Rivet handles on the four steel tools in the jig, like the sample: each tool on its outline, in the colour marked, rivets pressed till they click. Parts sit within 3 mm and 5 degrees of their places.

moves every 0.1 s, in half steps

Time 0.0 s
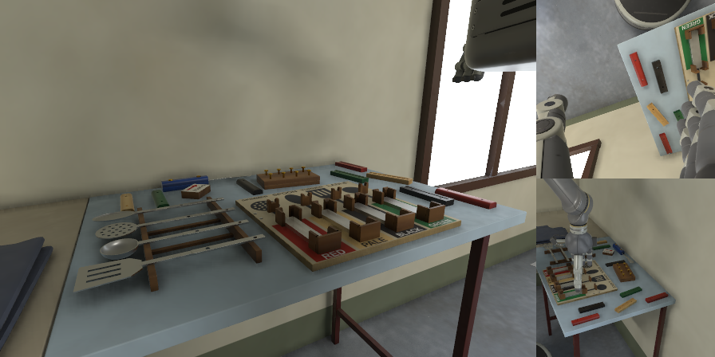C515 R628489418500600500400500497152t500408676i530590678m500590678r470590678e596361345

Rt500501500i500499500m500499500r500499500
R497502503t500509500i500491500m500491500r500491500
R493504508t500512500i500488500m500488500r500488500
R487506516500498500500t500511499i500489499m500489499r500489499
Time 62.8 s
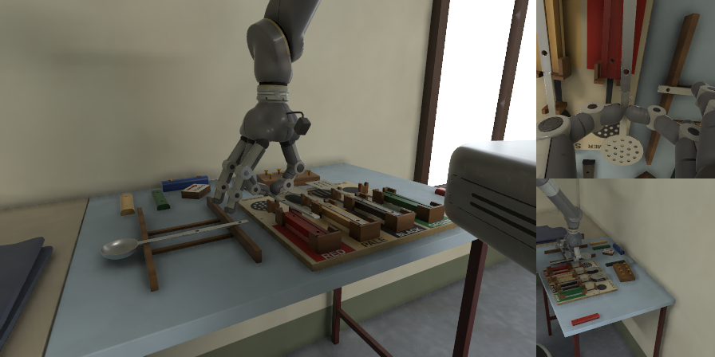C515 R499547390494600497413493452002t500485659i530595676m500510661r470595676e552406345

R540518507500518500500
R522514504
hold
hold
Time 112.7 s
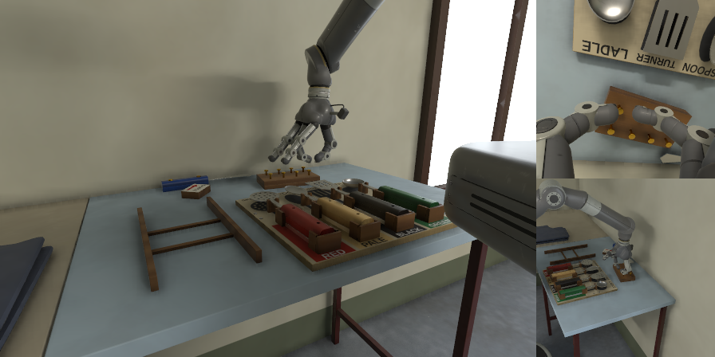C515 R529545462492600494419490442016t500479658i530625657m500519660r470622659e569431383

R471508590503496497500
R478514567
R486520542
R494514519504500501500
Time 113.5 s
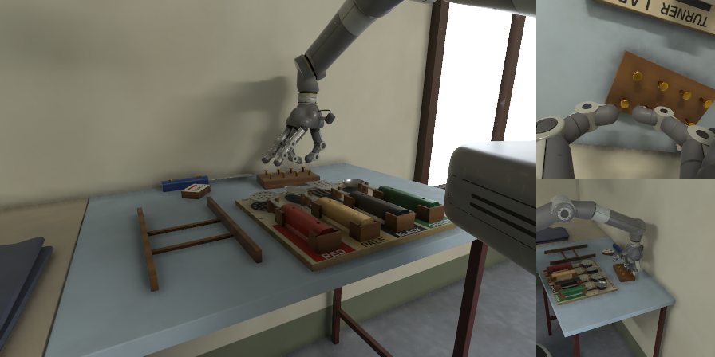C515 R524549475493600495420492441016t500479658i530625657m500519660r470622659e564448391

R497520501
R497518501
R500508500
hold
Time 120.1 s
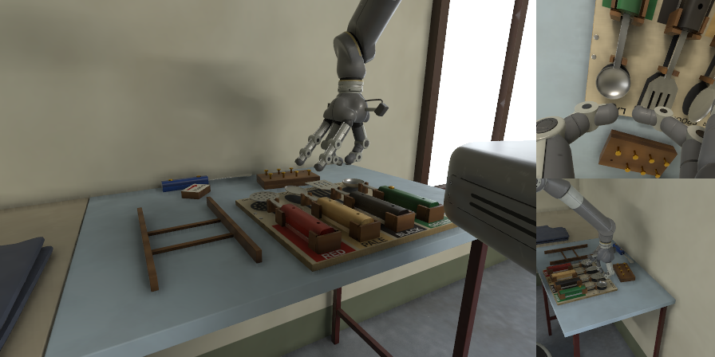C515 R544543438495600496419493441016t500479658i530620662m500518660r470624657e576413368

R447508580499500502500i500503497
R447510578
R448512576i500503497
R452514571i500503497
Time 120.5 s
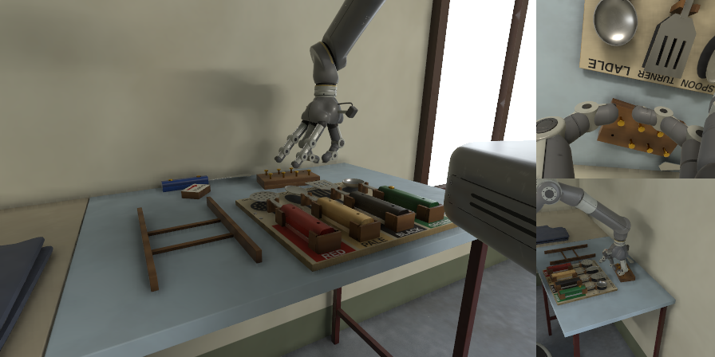C515 R533545456495600495419492441016t500479658i530618663m500518660r470624657e570427380

R464520552i500503497
R479524530
R492514514i500505496
hold
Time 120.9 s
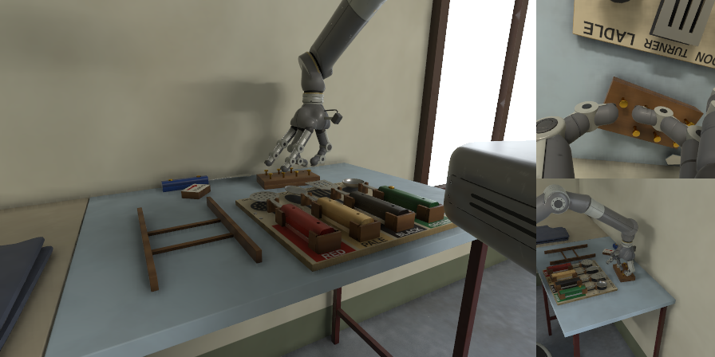C515 R527549464494600495419493441016t500479658i530616664m500518660r470624657e566437386

hold
R501500498i500505496
R501502498i500504496
R501512498499500502500
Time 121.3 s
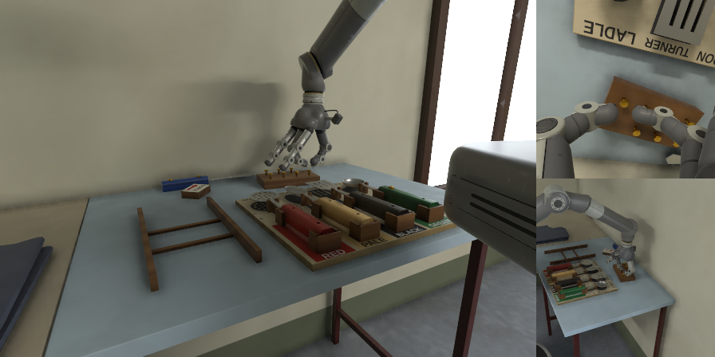C515 R527549464494600496419493441016t500479658i530621660m500518660r470624657e566436386

R500522500i500504496
R500520500i500503497
R500508500
hold
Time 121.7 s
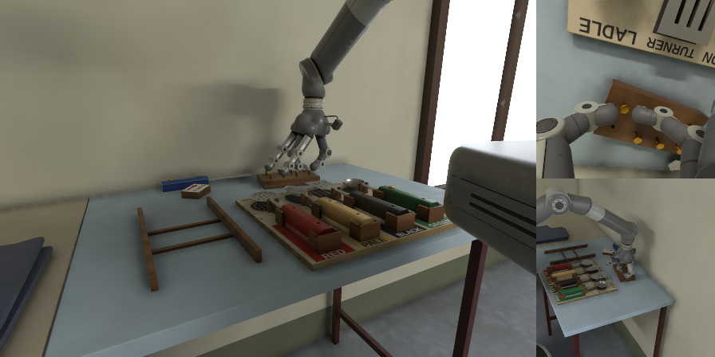C515 R527553464493600495420492441016t500479658i530620661m500518660r470624657e566438387

Ri500503497
R500500500t500505500i500505495m500495500
R500500500
Rt500505500m500495500
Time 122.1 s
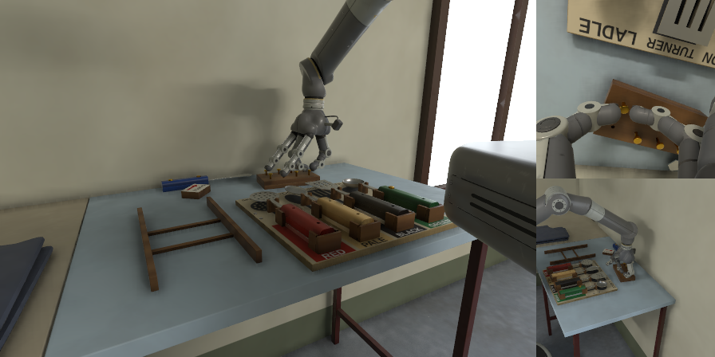C515 R527553464493600495420492441008t500483658i530619662m500514660r470624657e566438387

Rt500504500m500495500
Rt500504500m500495500
Rt500501500m500499500
Rt500500499i500504496m500497498r500498502
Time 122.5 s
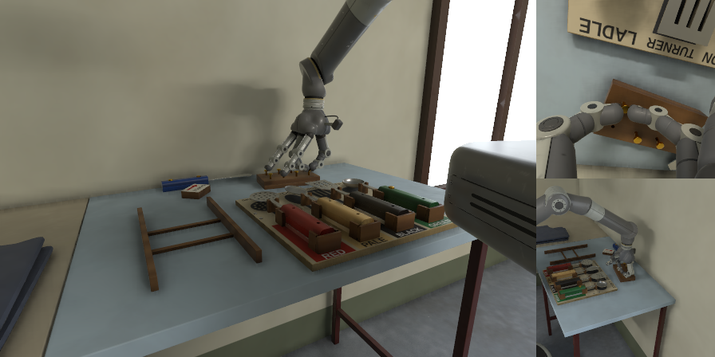C515 R527553464493600495420492441004t500485659i530619662m500512661r470624657e566438387

Rt500500498i500502499r500494505
R500496500t500502499i500500499m500495498
R500486500t500502499i500499500m500496498r500495504
R501472496i500496503r500494504
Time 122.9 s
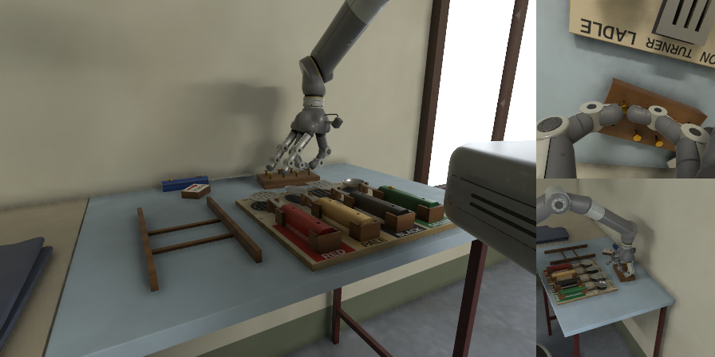C515 R527551464493600495420492441004t500484658i530618662m500512661r470618662e567438386

R506460491i500494505r500494505e498472482
R520460471i500494505r500494504
R537470439
R552480417
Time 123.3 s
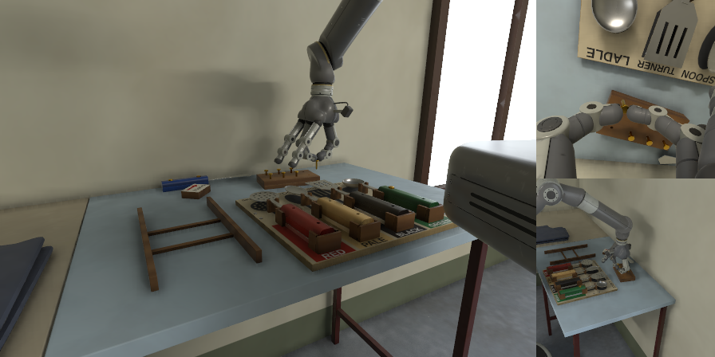C515 R533543454493600496420492441004t500484658i530612667m500512661r470611667e569427380

R560486410
R558490409
R555492410
R555492410
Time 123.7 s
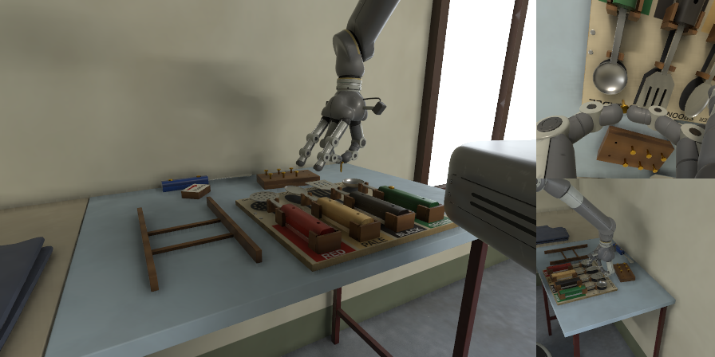C515 R546541434493600496420492441004t500484658i530612667m500512661r470611667e577412367

R558492409
R558492409
R557492411
R557492411
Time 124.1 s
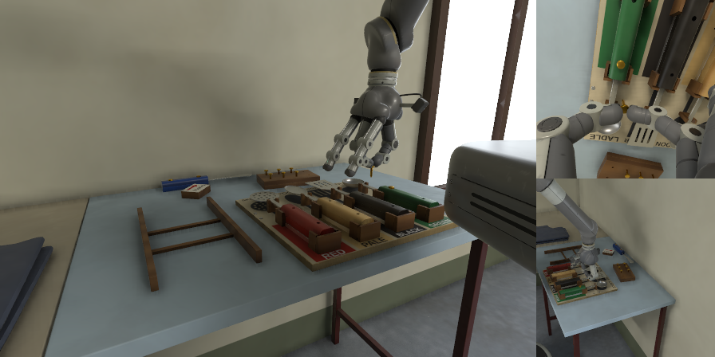C515 R559539414493600496420492441004t500484658i530612667m500512661r470611667e584401352

R557492411
R555494410
R556496413
R547504426
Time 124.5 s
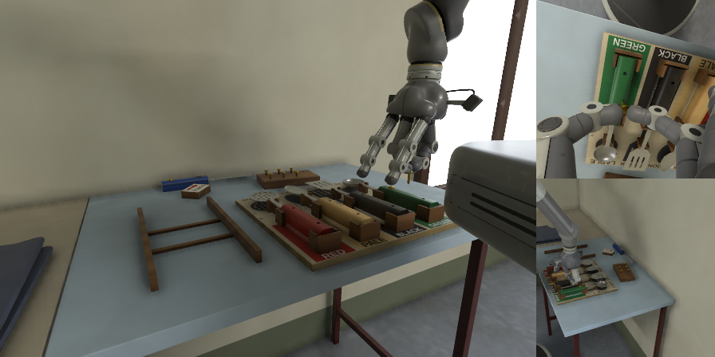C515 R571538394493600496420492441004t500484658i530612667m500512661r470611667e588394336

R533514449
R517516472
R506510490
hold
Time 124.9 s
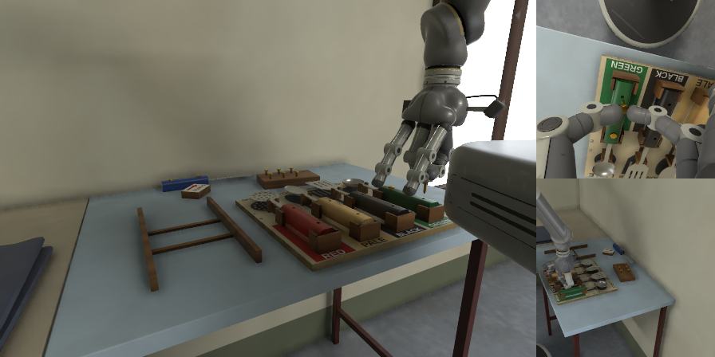C515 R574541389493600495420492441004t500484658i530612667m500512661r470611667e589393333

hold
hold
R502506501499500502500
R502512501
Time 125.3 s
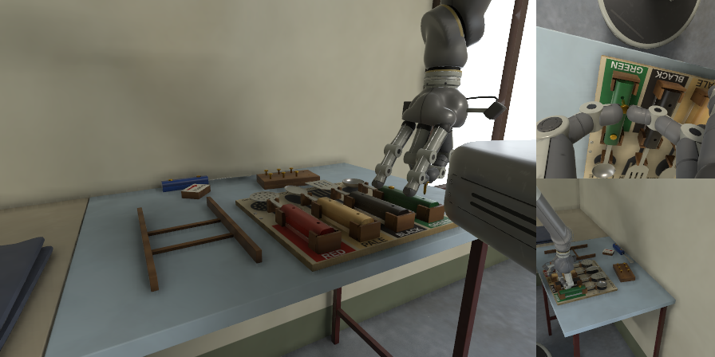C515 R575542389493600495420491441004t500484658i530612667m500512661r470611667e590394334

R500512500499500502500
R500510500
R500510500
R500510500
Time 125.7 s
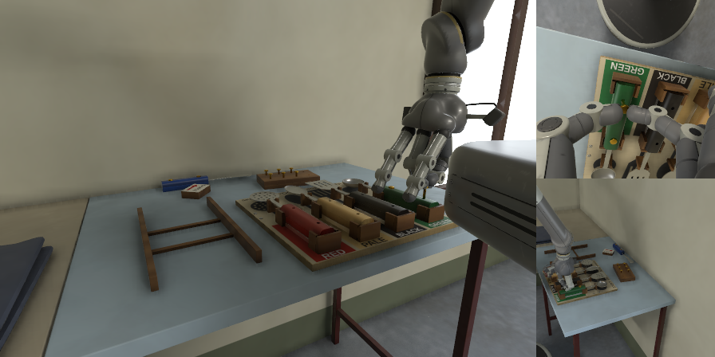C515 R575544389492600495420490441004t500484658i530612667m500512661r470611667e590394337

hold
hold
hold
R500506500
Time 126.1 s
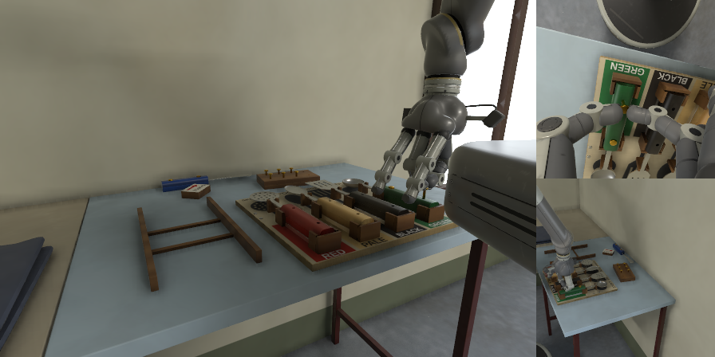C515 R575545389492600495420491441004t500484658i530612667m500512661r470611667e590395337

R500512500
R502514501
R502512501t500501500i500500499r500499501
Ri500500499m500499499r500499500
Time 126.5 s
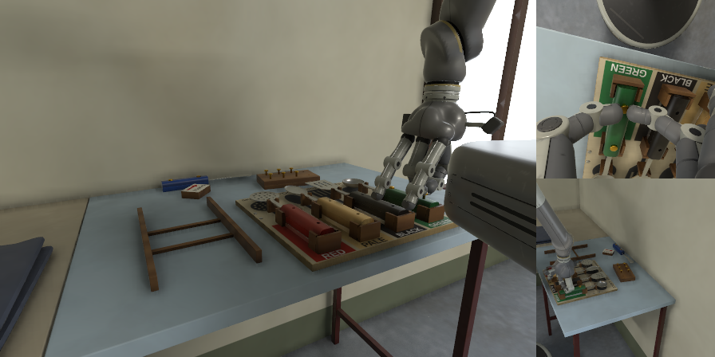C515 R575548389492600495420490441004t500484658i530611668m500512660r470611667e590396340

R500500500t500499500i500501500m500501500r500500499
R500496500t500498500i500501500m500503500r500501500
R500496500t500496500m500504500
R500492500t500495500i500502498m500506500r500504497
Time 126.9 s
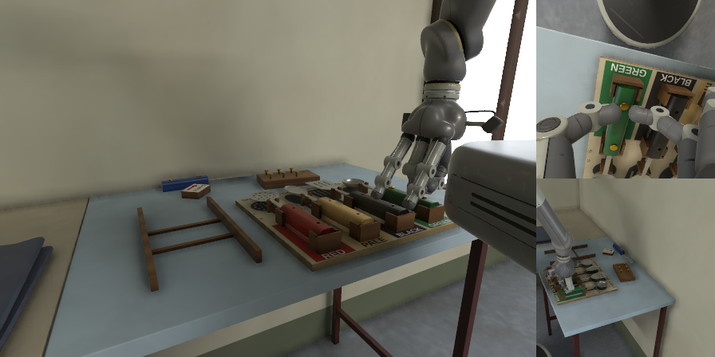C515 R575547389492600495420490441009t500482658i530609669m500515660r470612667e590396340

R496490499t500497500i500505496r500508494
R485492490i500507495r500510492
R474496479497500501500i500515488r500509493
R481508484i500513490
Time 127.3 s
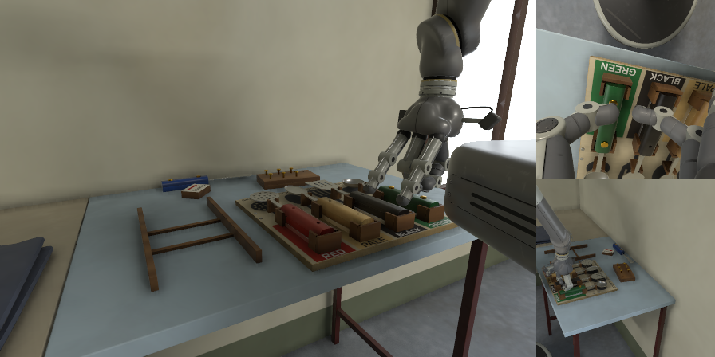C515 R571546386492599494420490441015t500480658i530619662m500518660r470622659e589395337

R493518495r500503497
R500524500i500504497e493510523
R500526500
R498530499r500501499
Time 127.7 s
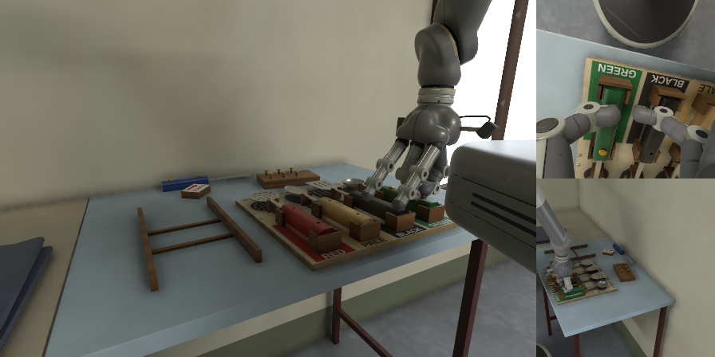C515 R571549386492600495420490441013t500482654i530624657m500518660r470624657e588396341

R497534497t500497504
R495530496t500495506i500501499
R491522494
R491498494t500493510
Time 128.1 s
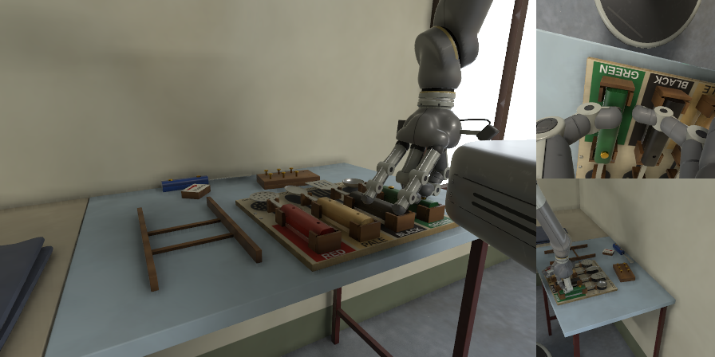C515 R571550387493600495419491442012t500483652i530623658m500518660r470624657e588396342

R491476501t500492511
R480478533t500493509
R469488567t500497503
R461496581t500502498
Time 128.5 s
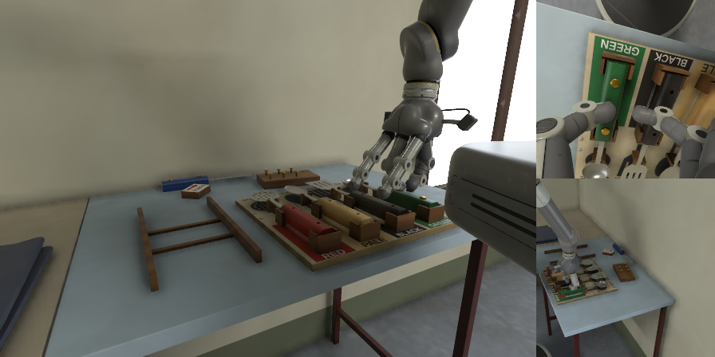C515 R566547396492599494420490441019t500476662i530623658m500518660r470624657e587397343

R462498575t500503496
R478504545t500503497
R494514515
R500520500
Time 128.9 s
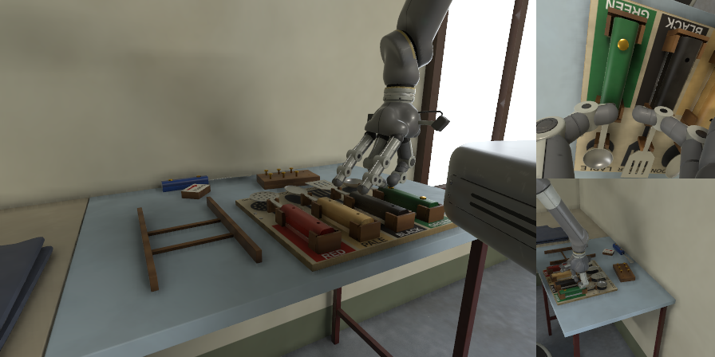C515 R562548404492599493420489441016t500479658i530623658m500518660r470624657e585401351

R501524498
R500530496
R498534495
R494532493
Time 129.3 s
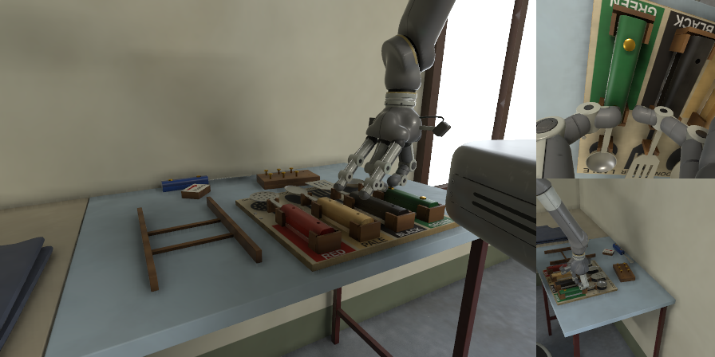C515 R563550405492600495419491442012t500483651i530623658m500518660r470624657e585402353

R492524493t500496507
R493500491t500495509
R493478491t500494510
R496480494t500494509
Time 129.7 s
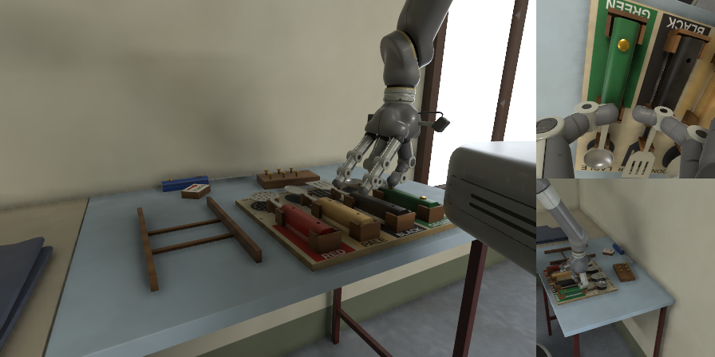C515 R562548404492600494420490441017t500478659i530623658m500518660r470624657e585401351

Rt500498503
Rt500501499
Rt500503497
R497496501t500503497
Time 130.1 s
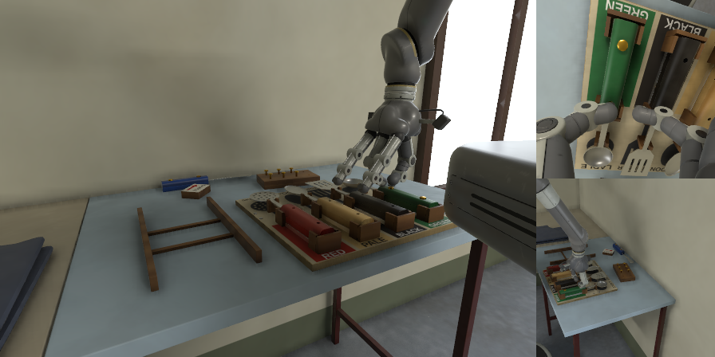C515 R562547404492599494420489441017t500478659i530623658m500518660r470624657e586400350

R491486512
R480478529t500501499
R465484551
R453494570
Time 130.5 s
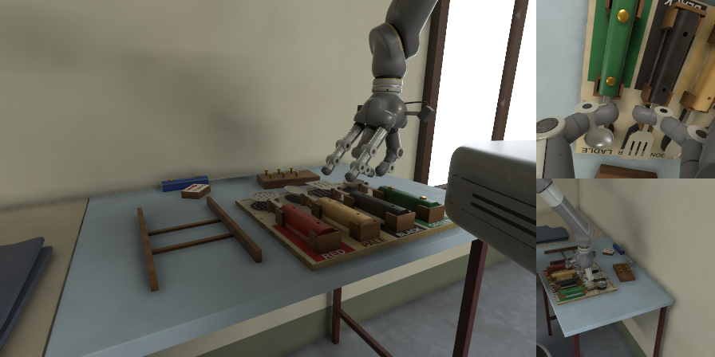C515 R556543412492599494420489441016t500479658i530623658m500518660r470624657e584401352

R445500579e468532548
R445502579501500498500
R446502577503500499500
R445504579
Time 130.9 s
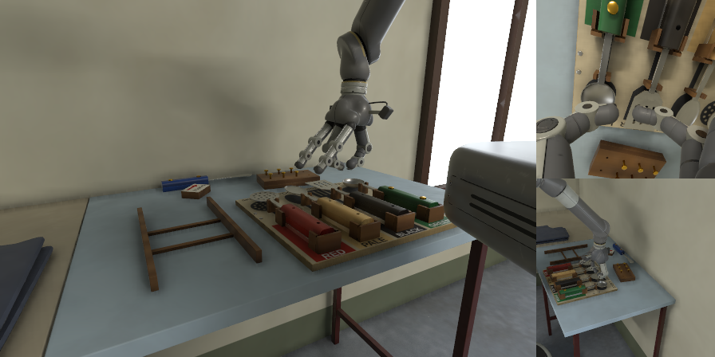C515 R543544430492600494420490441016t500479658i530623658m500518660r470624657e577410363

R445504579
R445504579503500499500
R445502579
R445502579
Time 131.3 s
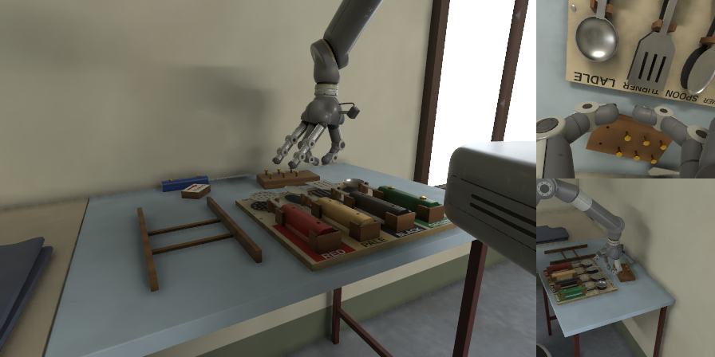C515 R531544448493600494420491441016t500479658i530623658m500518660r470624657e570421374

R445504579
R445504579
R446506577503500499500
R451510573
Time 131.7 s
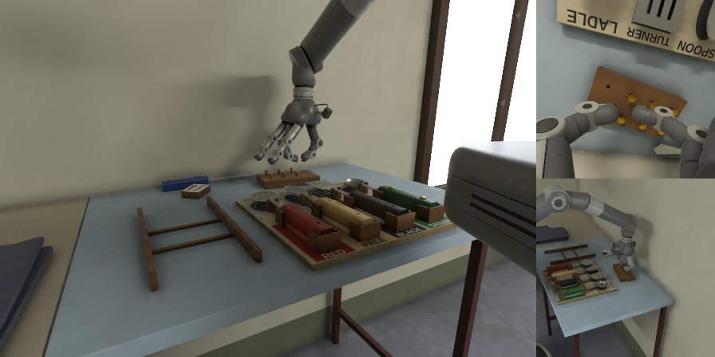C515 R519545465494600494420492441016t500479658i530623658m500518660r470624657e562437385

R463518554
R479522532
R490514513
hold
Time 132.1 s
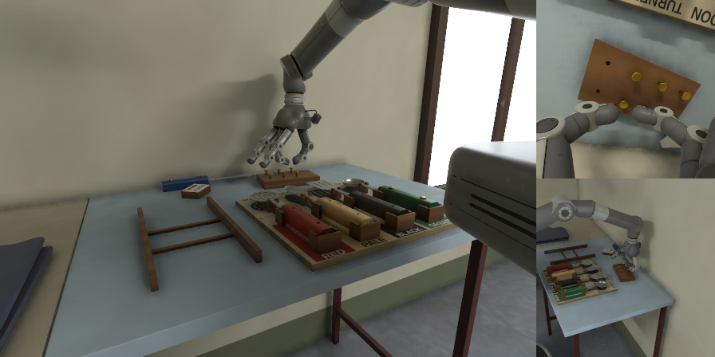C515 R514549472494600495419492441016t500479658i530623658m500518660r470624657e558450390

hold
hold
R499512502
R499522502
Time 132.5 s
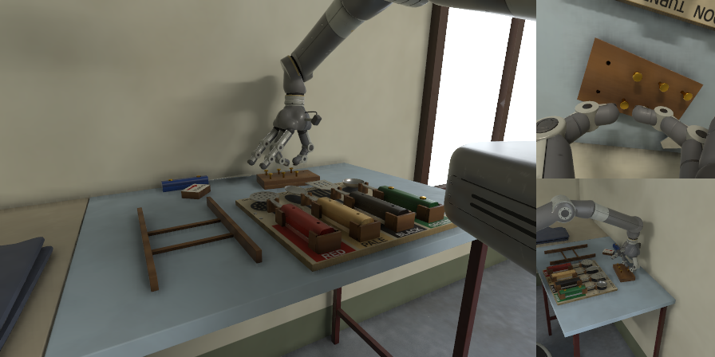C515 R514551472494600495420492441016t500479658i530623658m500518660r470624657e558450390

R500518500
R500508500
R500502500
hold
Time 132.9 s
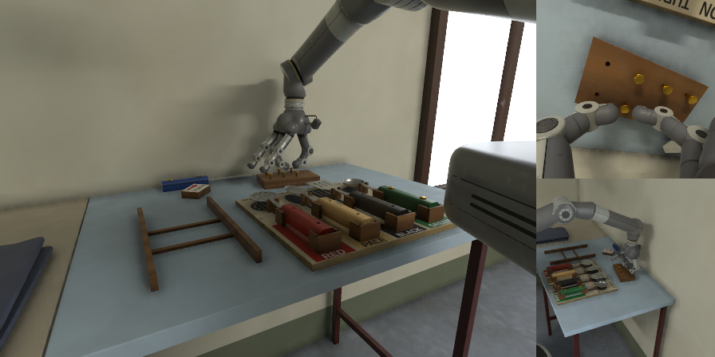C515 R514553472494600495420492441016t500479658i530623658m500518660r470624657e558451390

Rt500504500m500495500
Rt500505500
Rm500495500
Rt500504500m500494500
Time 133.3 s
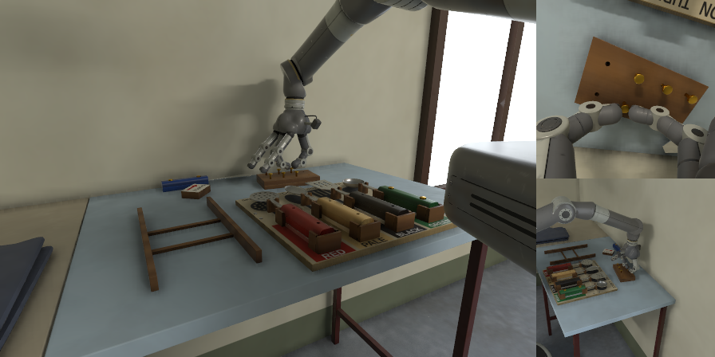C515 R514553472494600495420492441006t500484658i530623658m500513660r470624657e558451390

Rt500504500m500495500
Rt500504500m500494500
Rt500501498i500500499m500497497r500499502
Ri500498502m500496497r500496504
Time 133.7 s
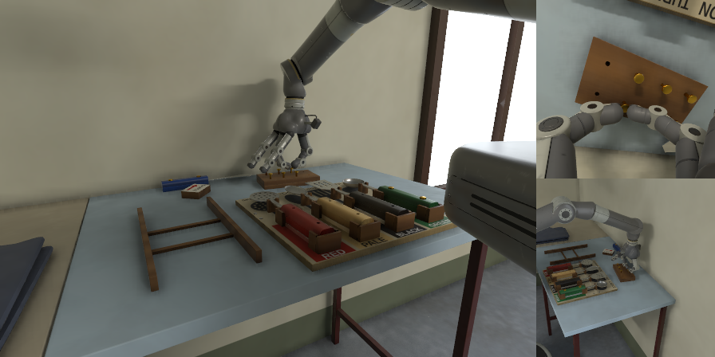C515 R514552472494600495420492441004t500484659i530621660m500512661r470624657e558451390

R500500500i500497503r500493506
R500490500i500498502m500497498r500493506
R501480498i500498502r500493505
R501468496i500498502r500494504
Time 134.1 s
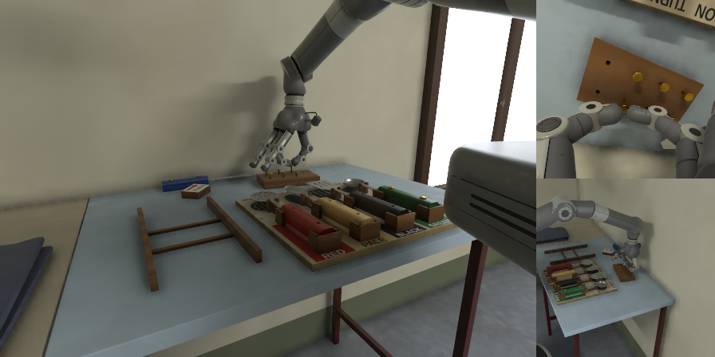C515 R514550472494600495420492441005t500484658i530618663m500512660r470615664e558450390

R504460489
R517464464r500496502
R528474434
R537482418e523406449
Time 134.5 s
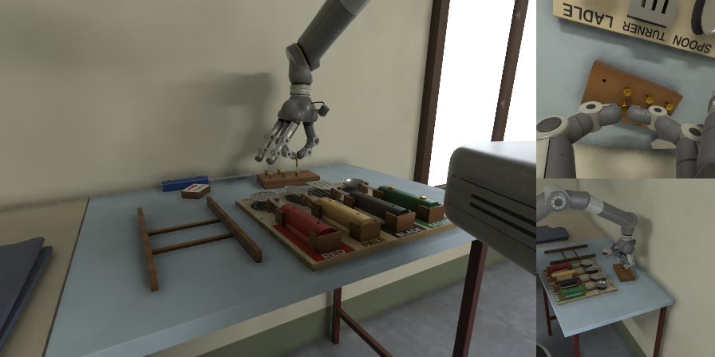C515 R519543461493600496420492441005t500484658i530616665m500512660r470610667e562437384

R539488412
R540490410
R541492409
R541492409
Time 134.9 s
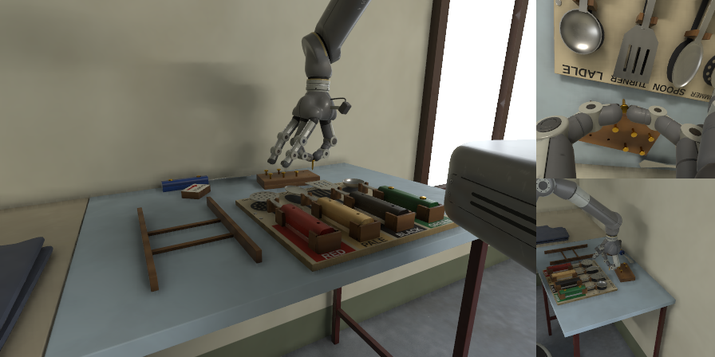C515 R528541441493600496420492441005t500484658i530616665m500512660r470610667e568419372

R539492408
R541492409
R540492410
R538492410
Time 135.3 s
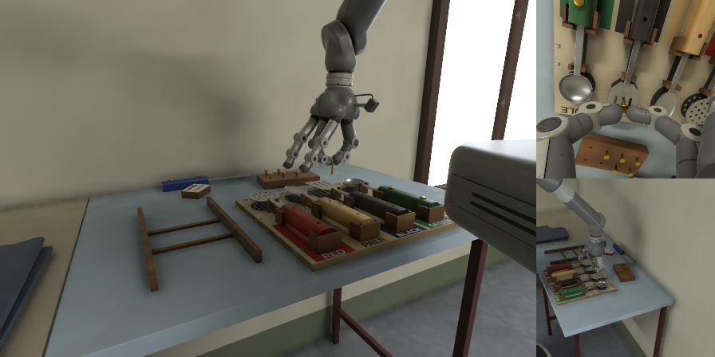C515 R537539421493600496420492441005t500484658i530616665m500512660r470610667e574407359

R538492410
R540496410
R538500414
R528508434
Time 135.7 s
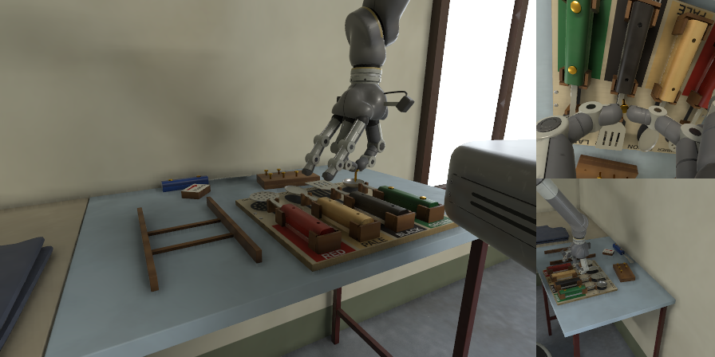C515 R545539402493600496420492441005t500484658i530616665m500512660r470610667e579398345

R519516458
R510514480
hold
hold
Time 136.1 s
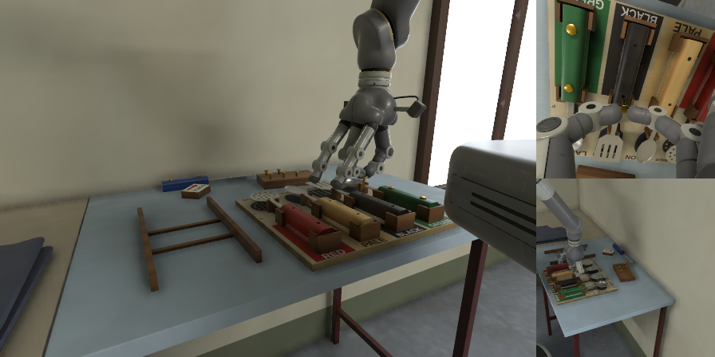C515 R547541398494600495420492441005t500484658i530616665m500512660r470610667e580397343

hold
R499508502
R499514502
R499512502
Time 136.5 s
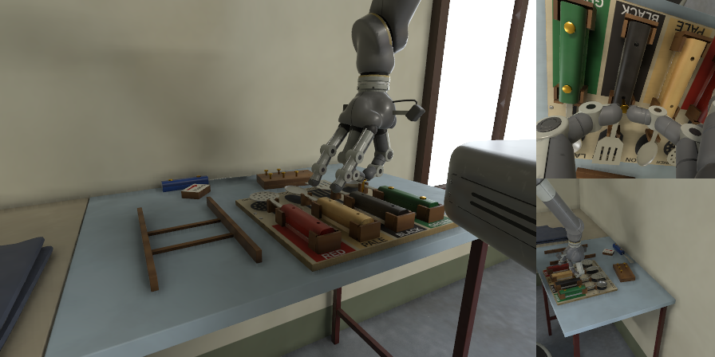C515 R547543398494600495420492441005t500484658i530616665m500512660r470610667e579398344

R500510500
R500510500
R500510500
R500506500
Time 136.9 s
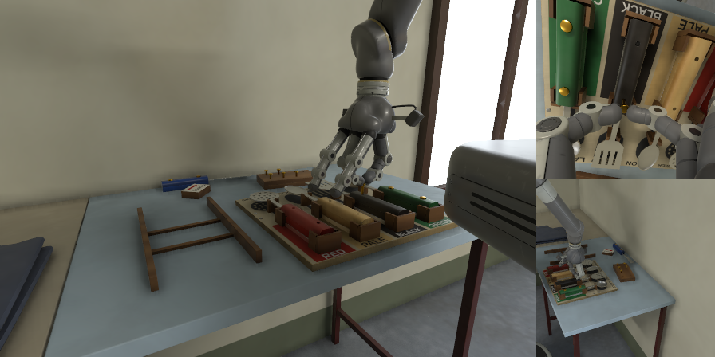C515 R547545398494600495420492441005t500484658i530616665m500512660r470610667e579399346

hold
hold
R500504500
R500510500
R500510500
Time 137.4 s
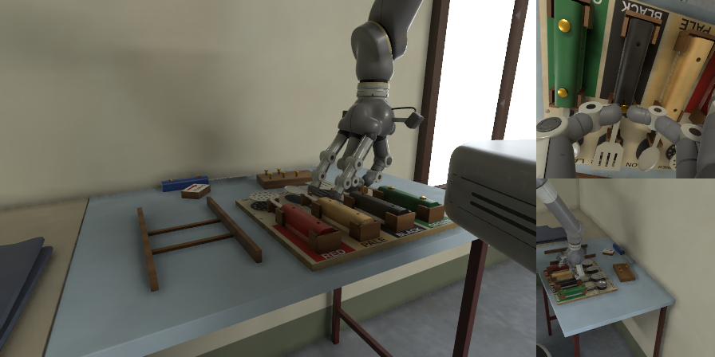C515 R547546398494600495420492441005t500484658i530616665m500512660r470610667e579399347

R500508500t500501499i500501499m500498499
Rt500501500i500501500m500499500
Rt500499500m500501500
R501498498t500498500i500501499m500502500
